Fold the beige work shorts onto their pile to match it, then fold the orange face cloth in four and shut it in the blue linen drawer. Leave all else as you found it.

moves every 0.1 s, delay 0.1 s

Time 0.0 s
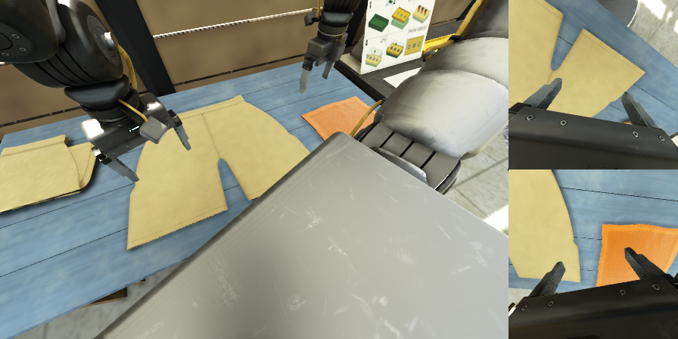C559 R552581383500600500574500567110e600497346 L454575305500600500426500433110e414486259 E458559

hold
E508498
E528491
E559482
E592471
E621462
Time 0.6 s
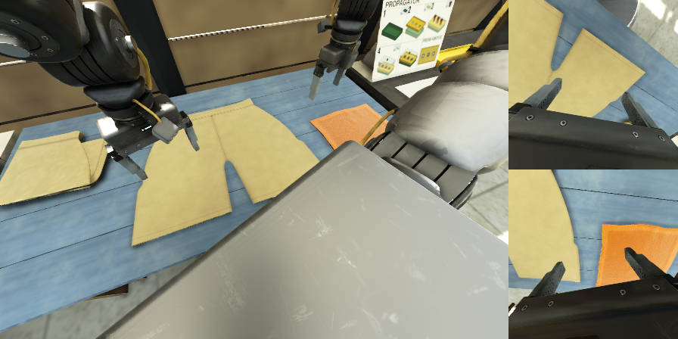C556 R571581374500600500583500556110e614498331 L464576310500600500417500444110e418486270 E466557

E643455
E656452
E658451
E649454
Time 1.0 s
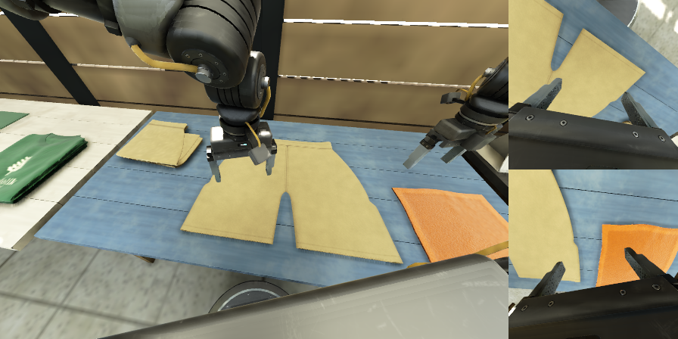C546 R637584310500600500600500500110e648501251 L512579317500600500400500500110e451489309 E500546

E630459
E602468
E567479
hold
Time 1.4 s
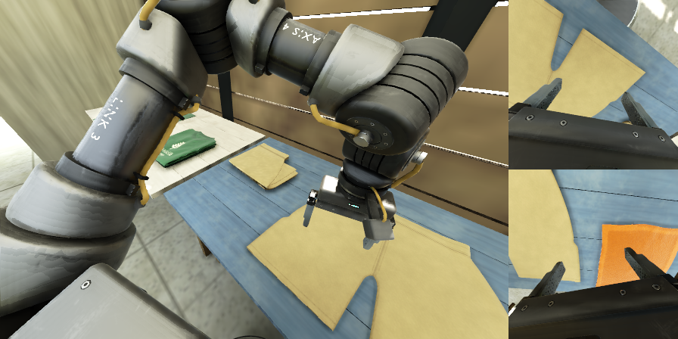C537 R657587236500600500588500453110e639503178 L551581301500600500412500547110e494492323 E528537

hold
hold
hold
hold
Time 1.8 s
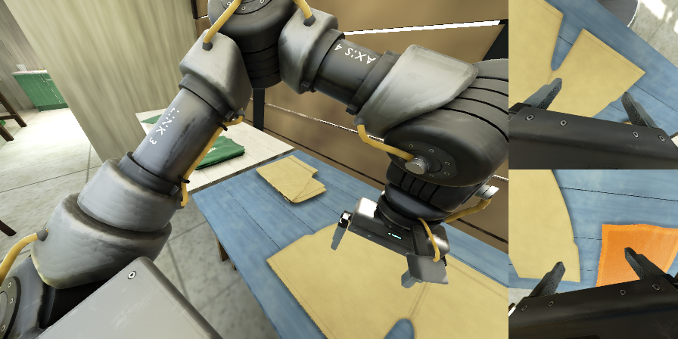C535 R657588216500600500582500442110e632504161 L559582294500600500418500558110e505493323 E535535

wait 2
E494499
E477497
E452494
E422490
E394486
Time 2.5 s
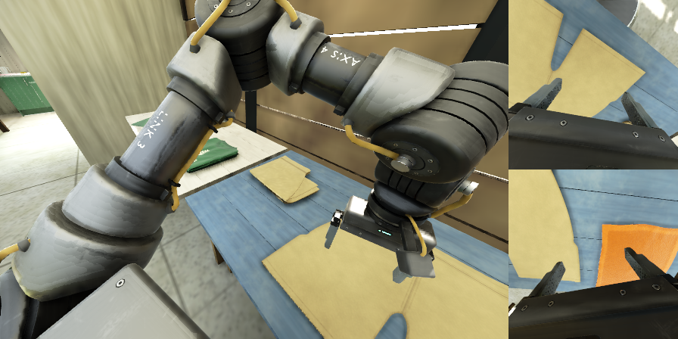C534 R657588233500600500587500452110e638504175 L552582299500600500413500549110e495493322 E529534

E369483
E349480
E335479
E325477
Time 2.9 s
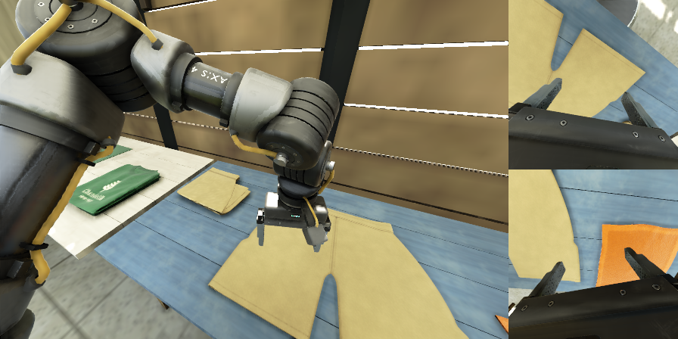C530 R634589311500600500600500503110e648506252 L509584314500600500400500497110e449494304 E498530

E322477
E327477
E337479
E353481
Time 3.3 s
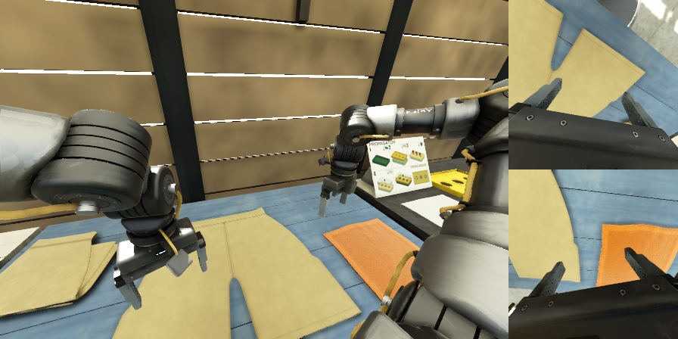C525 R558591373500600500577500563110e605508334 L457586299500600500422500437110e415496255 E460525

E375484
E401487
E431491
hold
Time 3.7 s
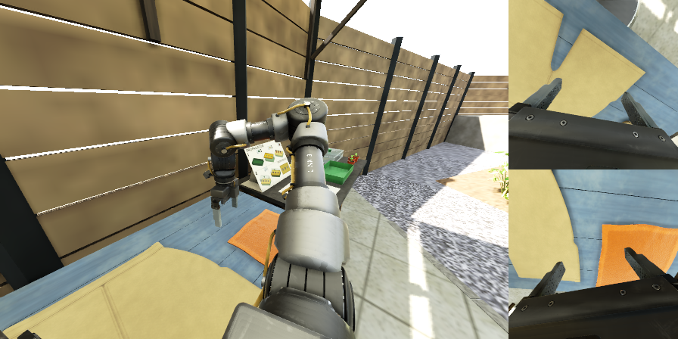C521 R466593378500600500527500596110e526509372 L425587260500600500473500404110e416498199 E426521

hold
hold
hold
hold
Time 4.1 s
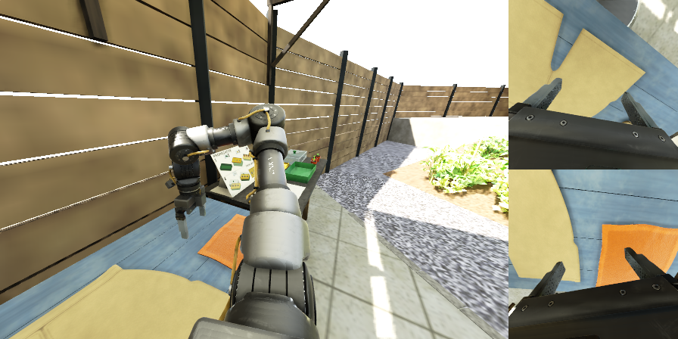C520 R452593374500600500518500598110e513510374 L423588252500600500482500402110e419498191 E420520

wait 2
E502500
E511500
E529501
E552501
E577502
